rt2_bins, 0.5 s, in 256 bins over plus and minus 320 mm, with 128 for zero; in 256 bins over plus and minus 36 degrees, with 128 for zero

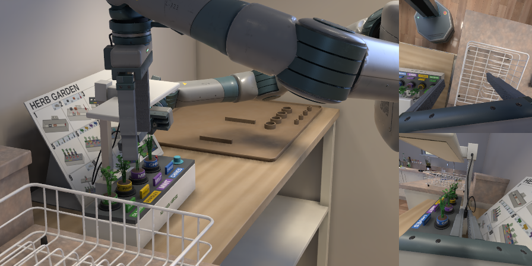R 740 -79 139, 27 94 -23, 96 -28 0, 12. L 624 399 332, 0 0 -100, 0 100 0, 128. Base. Camera 440 1409 697, 7 -94 -33, -100 -7 -2

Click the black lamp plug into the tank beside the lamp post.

0 131 140 125 128 128 128 242 128 128 128 128 128 128 0 128 128 128
